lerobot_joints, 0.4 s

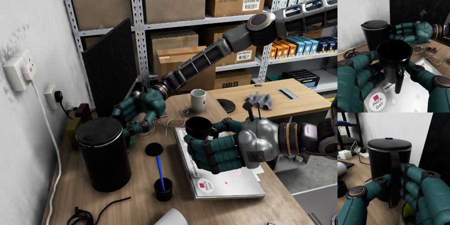R joints 44 92 45 37 30 48 -36, 1034 -308 142, 72 67 -17, 68 -73 5, 0, tips 0 -15 230, 37 10 233, 0 10 234, -37 10 234. L joints -15 66 -15 115 -30 -64 86, 787 -109 200, 72 -60 -35, -64 -77 0, 57, tips 0 45 231, 37 -40 234, 0 -41 234, -37 -38 234. Torso joints 183. Camera 987 419 682, -16 -82 -55, -98 22 -4
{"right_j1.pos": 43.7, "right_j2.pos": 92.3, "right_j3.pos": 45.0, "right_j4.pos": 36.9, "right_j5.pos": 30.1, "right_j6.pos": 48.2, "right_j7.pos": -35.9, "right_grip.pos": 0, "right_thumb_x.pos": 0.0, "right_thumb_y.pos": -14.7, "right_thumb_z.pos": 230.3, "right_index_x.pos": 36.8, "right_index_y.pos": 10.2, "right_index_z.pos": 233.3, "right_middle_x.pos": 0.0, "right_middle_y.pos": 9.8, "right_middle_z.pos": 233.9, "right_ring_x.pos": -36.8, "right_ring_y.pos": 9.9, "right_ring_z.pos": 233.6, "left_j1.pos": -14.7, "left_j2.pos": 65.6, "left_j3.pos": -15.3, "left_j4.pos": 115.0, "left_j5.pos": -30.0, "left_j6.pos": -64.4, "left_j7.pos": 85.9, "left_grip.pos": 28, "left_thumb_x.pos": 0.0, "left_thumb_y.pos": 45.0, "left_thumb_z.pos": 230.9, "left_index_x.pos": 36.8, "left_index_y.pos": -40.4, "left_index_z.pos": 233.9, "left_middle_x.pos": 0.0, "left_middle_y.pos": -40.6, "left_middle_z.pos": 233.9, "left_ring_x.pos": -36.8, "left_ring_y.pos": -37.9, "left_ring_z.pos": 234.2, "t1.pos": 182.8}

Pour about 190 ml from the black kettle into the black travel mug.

{"right_j1.pos": 43.8, "right_j2.pos": 92.2, "right_j3.pos": 45.0, "right_j4.pos": 37.1, "right_j5.pos": 30.1, "right_j6.pos": 48.2, "right_j7.pos": -36.0, "right_grip.pos": 0, "right_thumb_x.pos": 0.0, "right_thumb_y.pos": 17.3, "right_thumb_z.pos": 212.3, "right_index_x.pos": 36.9, "right_index_y.pos": -7.1, "right_index_z.pos": 225.9, "right_middle_x.pos": 0.0, "right_middle_y.pos": -9.2, "right_middle_z.pos": 224.9, "right_ring_x.pos": -36.9, "right_ring_y.pos": -7.6, "right_ring_z.pos": 226.1, "left_j1.pos": -14.8, "left_j2.pos": 65.6, "left_j3.pos": -15.3, "left_j4.pos": 115.0, "left_j5.pos": -30.0, "left_j6.pos": -64.4, "left_j7.pos": 85.9, "left_grip.pos": 21, "left_thumb_x.pos": 0.0, "left_thumb_y.pos": 7.5, "left_thumb_z.pos": 217.2, "left_index_x.pos": 36.9, "left_index_y.pos": -22.6, "left_index_z.pos": 228.6, "left_middle_x.pos": 0.0, "left_middle_y.pos": -19.9, "left_middle_z.pos": 228.2, "left_ring_x.pos": -36.9, "left_ring_y.pos": -18.6, "left_ring_z.pos": 228.2, "t1.pos": 182.9}
